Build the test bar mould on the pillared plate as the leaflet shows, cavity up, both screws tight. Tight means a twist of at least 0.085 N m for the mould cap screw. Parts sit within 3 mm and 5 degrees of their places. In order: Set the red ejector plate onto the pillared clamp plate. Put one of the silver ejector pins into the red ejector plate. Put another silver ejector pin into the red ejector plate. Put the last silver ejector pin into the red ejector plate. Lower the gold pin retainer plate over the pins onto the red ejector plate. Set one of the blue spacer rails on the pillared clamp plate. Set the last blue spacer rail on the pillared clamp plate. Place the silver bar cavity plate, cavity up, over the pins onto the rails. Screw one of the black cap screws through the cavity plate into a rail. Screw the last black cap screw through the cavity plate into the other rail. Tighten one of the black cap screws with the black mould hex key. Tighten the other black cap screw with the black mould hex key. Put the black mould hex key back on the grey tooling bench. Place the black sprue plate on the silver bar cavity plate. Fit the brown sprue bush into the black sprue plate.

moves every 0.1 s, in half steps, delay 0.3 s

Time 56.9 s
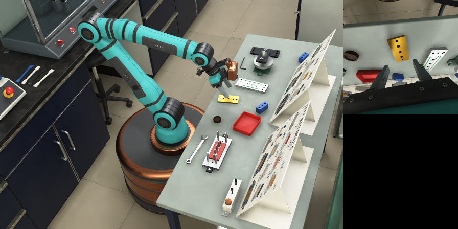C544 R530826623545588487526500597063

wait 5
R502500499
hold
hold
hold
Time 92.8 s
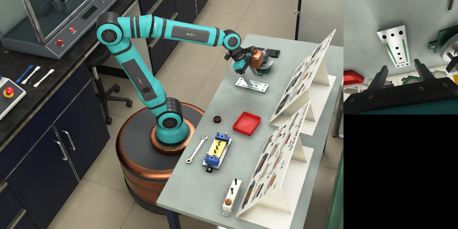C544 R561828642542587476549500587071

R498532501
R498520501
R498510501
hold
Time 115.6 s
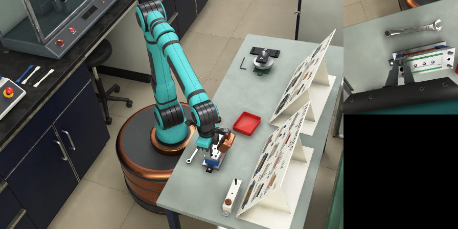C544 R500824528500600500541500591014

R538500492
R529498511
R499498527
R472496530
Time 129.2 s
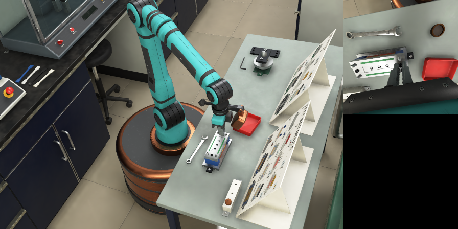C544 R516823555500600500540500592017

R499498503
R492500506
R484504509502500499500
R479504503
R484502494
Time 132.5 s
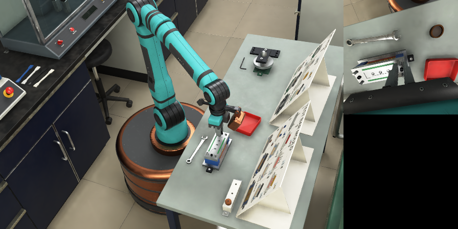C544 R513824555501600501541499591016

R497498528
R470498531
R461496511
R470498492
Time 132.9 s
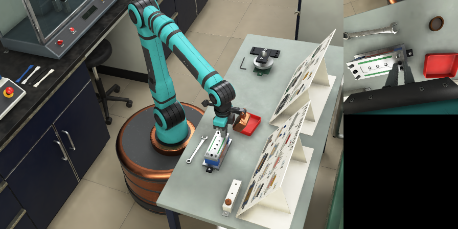C544 R518824555500600501541499591017

R500498476
R528500474
R538498492
R529498511
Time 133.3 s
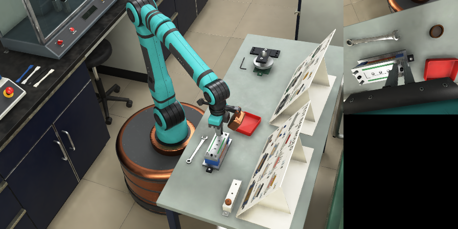C544 R513824555501600501541499591017

R499498527
R470498531
R461498511
R470498492
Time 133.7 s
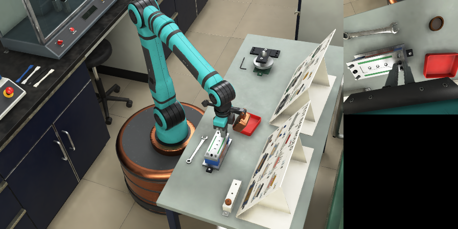C544 R518824555500600501541499591017

R500498476
R528498474
R536498492
R527498512
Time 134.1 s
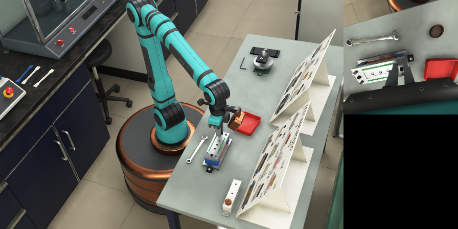C544 R513824555501600501541499591017

R497498528
R472498530
R464498518
R474498505
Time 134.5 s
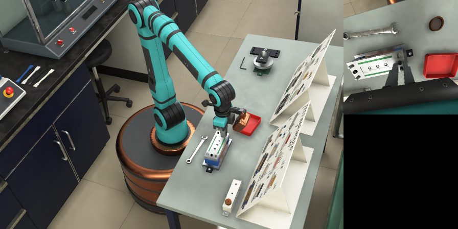C544 R518824555500600501541499591017

hold
hold
R497498499
hold
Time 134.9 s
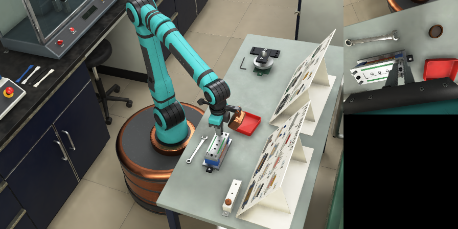C544 R513824557500600500542500591015

hold
hold
R496498495498500501500
R497498488
R513498481
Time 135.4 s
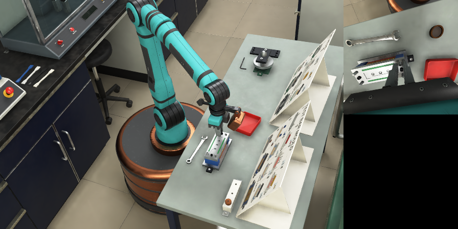C544 R513824556500600501542499591015

R532498479
R540498491
R529498511
R499498527
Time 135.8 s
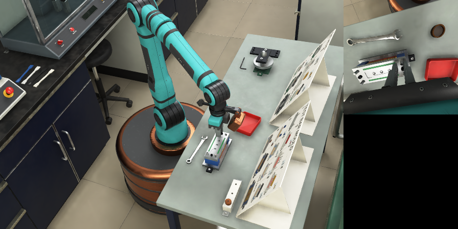C544 R515824555500600501541500591016

R472498530
R461498511
R470498492
R500498476
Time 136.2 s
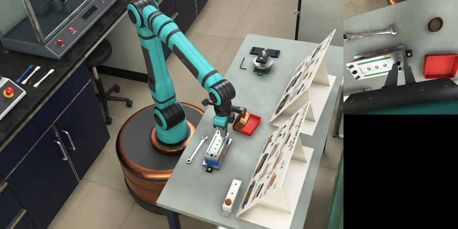C544 R516824556500600499541501591016

R527498472
R536498492
R527500512
R497498528
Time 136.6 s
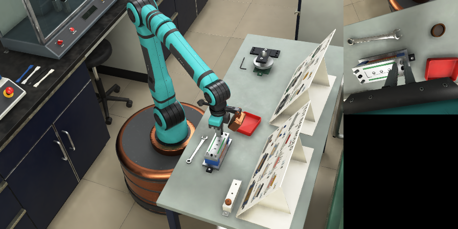C544 R515824555500600500541500591016

R472498530
R461496511
R473498493
R501498478
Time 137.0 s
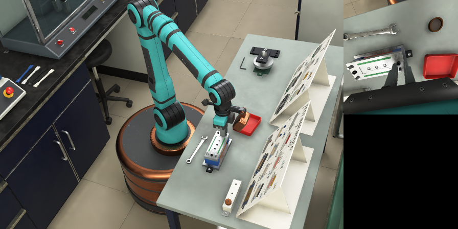C544 R516824556500600499541501591016

R528498474
R536498492
R527500512
R499498527
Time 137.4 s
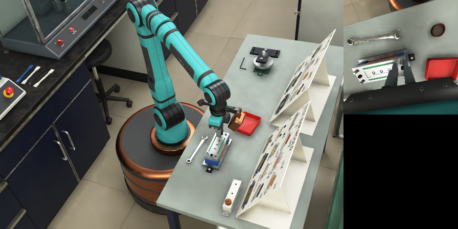C544 R515824555500600500541500591016

R472496530
R461496511
R471498494
R501500478
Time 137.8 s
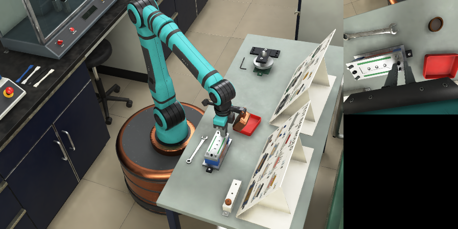C544 R516824556500600499541501591016

R527500472
R536500492
R529500511
R499498527
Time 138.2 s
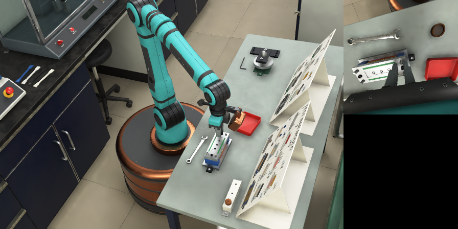C544 R515824555500600500541500591016

R472496530
R463496519
R475496507
R496498495
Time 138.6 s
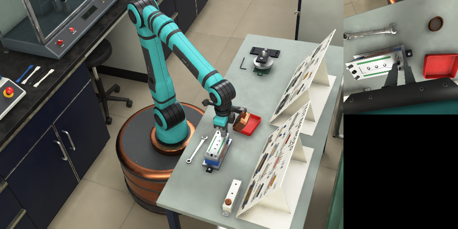C544 R517824556500600499541501591016

R511498491
R514500492
hold
R502498499
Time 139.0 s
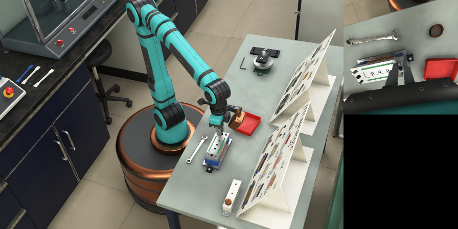C544 R515824556500600500541500591015

hold
hold
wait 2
R499486503
R500472504
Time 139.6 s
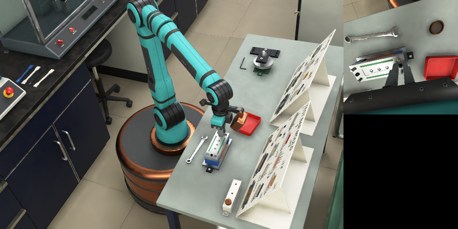C544 R516824555500600500542500591015

R506456522499500498500
R512450545498500495505
R524452581494498487500
R535458614492498482500
R541470638491498480500
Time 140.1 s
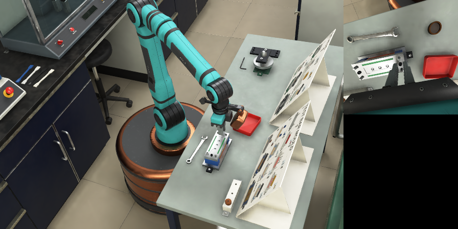C544 R516820557500600500542500591016

R544478651490498478500
R545486655489498476500
R545492655491498475500
R544496649492498477500
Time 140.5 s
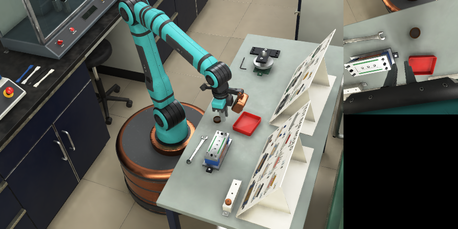C544 R522814575509599495541501591020

R542500641492498477500
R538502632493498479500
R536502622496498480500
R535502616496498480500
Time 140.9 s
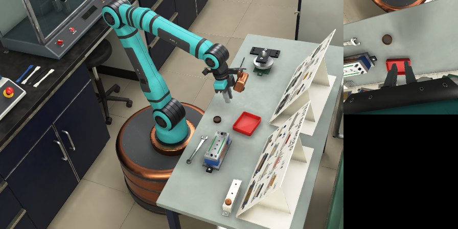C544 R529812599521597489540501592020

R533506612497498482500
R531506608495498483500
R532508606495498483500
R531510604495498483500
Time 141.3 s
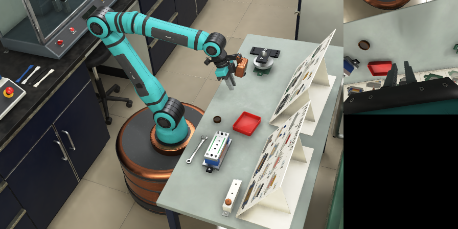C544 R535813619532594485539501592020

R532510606496498484500
R532512606496496484500
R534514607496496484500
R535516609495496483500
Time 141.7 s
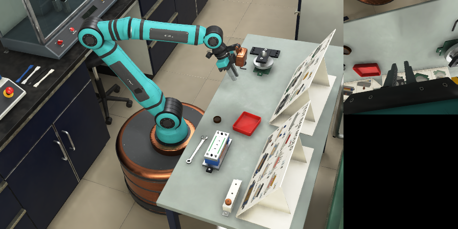C544 R540814636541590482539501592020

R535518611495498483500
R534524616495498483500
R536530619495498483500
R532538610494498485500
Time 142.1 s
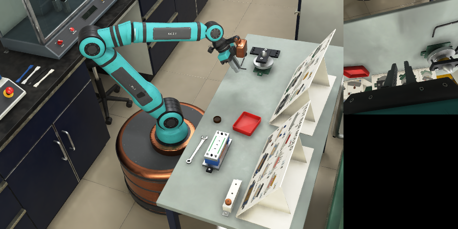C544 R546816654549585480538501593020

R528540596495498487500
R521538567496498491500
R513534542500498494500
R504522520
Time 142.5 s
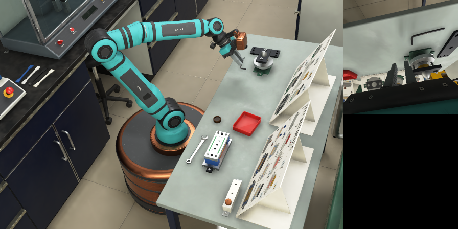C544 R551821672556579477537501593020

R499512509
hold
hold
hold
